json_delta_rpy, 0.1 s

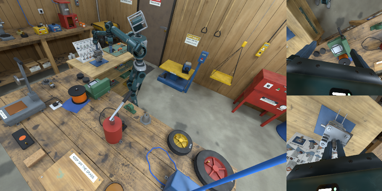R 561 -252 1090, 0 1 -100, 18 98 1, 16. L 390 357 1351, 0 0 -100, 0 100 0, 110. Base. Camera 433 1571 1887, -26 -67 -69, -96 25 12

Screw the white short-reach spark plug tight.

{"right": {"rotation": {"roll": 0.0, "pitch": 0.0, "yaw": -0.2}, "grip": 0.00}}
